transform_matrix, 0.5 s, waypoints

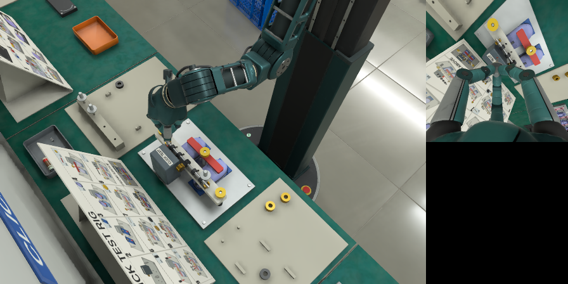R 461 -56 203, 7 -5 -100, -39 92 -7, 6, tips 0 -13 152, 9 5 152, -9 5 152. Base. Camera 732 405 1051, -35 -37 -86, -76 65 3
matrix: -0.919 -0.388 0.068 0.461 -0.392 0.919 -0.048 -0.056 -0.043 -0.071 -0.997 0.203; gripper: 0.006; thumb: 0.000 -0.013 0.152; index: 0.009 0.005 0.152; middle: -0.009 0.005 0.152
base: 0.000 0.000 0.000

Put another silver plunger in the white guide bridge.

matrix: -0.962 -0.262 0.076 0.426 -0.268 0.961 -0.072 0.038 -0.054 -0.090 -0.994 0.184; gripper: 0.000; thumb: 0.000 -0.001 0.146; index: -0.005 -0.004 0.143; middle: 0.006 -0.005 0.141
